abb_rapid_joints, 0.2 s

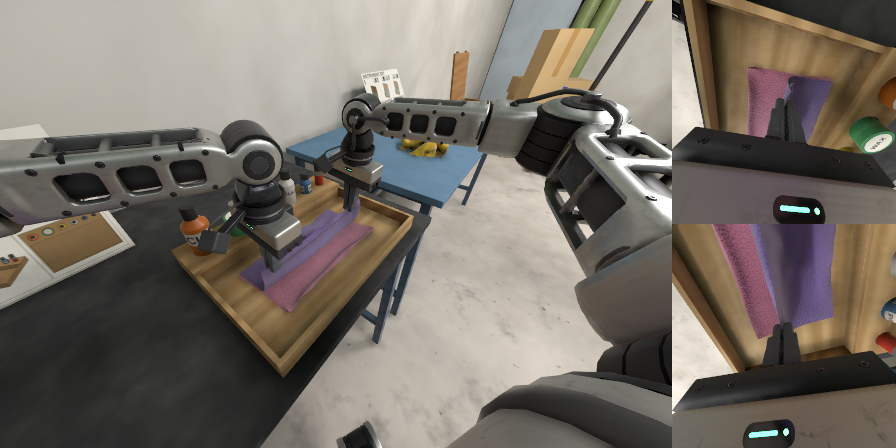R joints 100 47 -100 86 -84 83 -79, 520 -253 88, 8 4 -100, 88 46 9, 2. L joints 99 6 -95 90 94 -88 21, 411 -43 88, 8 4 -100, 89 45 9, 2. Torso joints 314. Base. Head -24 39. Camera 118 -35 398, 71 -32 -63, -41 -91 0
T_ROB_R: MoveAbsJ [100.1,47.0,-99.6,86.3,-84.1,83.0,-78.7], vmax, fine, tool0;
T_ROB_R: g_MoveTo 2.4;
T_ROB_L: MoveAbsJ [99.0,5.9,-94.8,90.4,94.3,-87.8,21.1], vmax, fine, tool0;
T_ROB_L: g_MoveTo 2.1;
Set_torso [314.1];
Set_base [0.0,0.0,0.0];
Set_head [-24.3,39.1];

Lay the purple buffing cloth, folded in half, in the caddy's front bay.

T_ROB_R: MoveAbsJ [98.4,50.4,-101.0,90.9,-85.3,82.7,-77.3], vmax, fine, tool0;
T_ROB_R: g_MoveTo 5.4;
T_ROB_L: MoveAbsJ [96.1,4.7,-95.5,92.8,93.5,-85.9,24.7], vmax, fine, tool0;
T_ROB_L: g_MoveTo 0.0;
Set_head [-24.2,39.0];
